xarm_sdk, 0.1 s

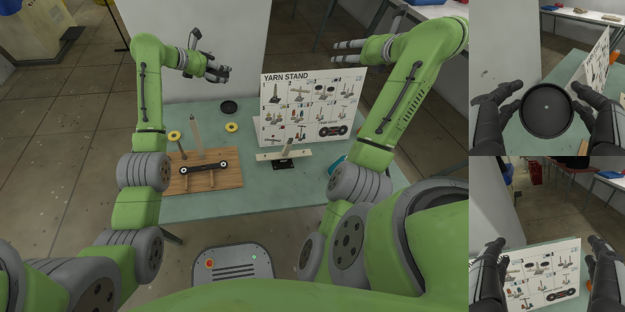R 619 -463 363, 83 -18 -53, -21 -98 1, 126, tips 18 -74 147, 18 74 147, -18 74 147, -18 -74 147. L 713 -20 287, 49 -70 -53, -82 -57 0, 75, tips 18 46 147, 18 -46 146, -18 -51 146, -18 50 146. Base. Camera 98 -2 666, 53 -7 -84, -12 -99 0
right.set_servo_cartesian([619.2, -462.8, 362.6, 179.3, -58.3, -11.5])
right.set_gripper_position(850)
right.move_thumb(18.4, -73.9, 146.6)
right.move_index(18.4, 73.7, 146.7)
right.move_middle(-18.4, 73.8, 146.7)
right.move_ring(-18.4, -73.8, 146.7)
left.set_servo_cartesian([713.4, -19.6, 287.5, 179.7, -58.3, -54.9])
left.set_gripper_position(508)
left.move_thumb(18.5, 45.6, 146.6)
left.move_index(18.4, -45.8, 146.4)
left.move_middle(-18.4, -50.6, 146.3)
left.move_ring(-18.4, 50.3, 146.3)
base.move(0.0, 0.0, 0.0)

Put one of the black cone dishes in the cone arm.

right.set_servo_cartesian([622.5, -468.8, 357.5, 179.8, -58.1, -11.9])
right.move_thumb(18.4, -73.8, 146.7)
right.move_index(18.4, 73.6, 146.7)
right.move_middle(-18.4, 73.6, 146.7)
right.move_ring(-18.4, -73.6, 146.7)
left.set_servo_cartesian([716.5, -25.3, 284.9, 179.8, -57.9, -55.0])
left.set_gripper_position(511)
left.move_thumb(18.5, 45.7, 146.6)
left.move_index(18.4, -46.1, 146.4)
left.move_middle(-18.4, -13.1, 141.3)
left.move_ring(-18.4, 13.8, 141.3)
base.move(0.7, -1.0, 0.0)
